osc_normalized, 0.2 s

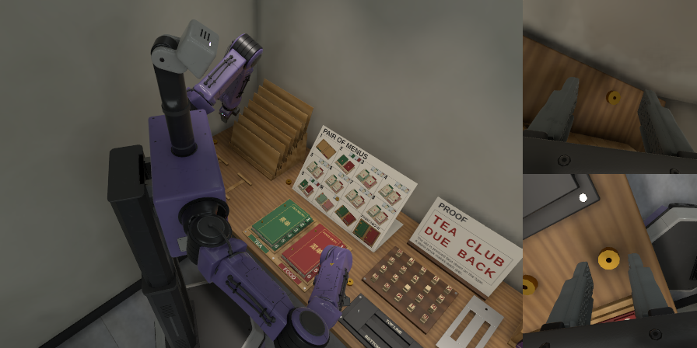R 409 -266 45, 0 0 -100, -98 -22 0, 38. L 266 663 118, 2 56 -83, 70 59 41, 62. Base. Camera 67 -757 1177, 17 68 -72, 97 -24 0

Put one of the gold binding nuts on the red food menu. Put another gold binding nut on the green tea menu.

[0.000, 0.000, 0.000, 0.000, 0.000, 0.000, 0.20, 0.022, 0.001, 0.018, 0.072, 0.067, -0.208, -0.32, 0.000, 0.000, 0.000]
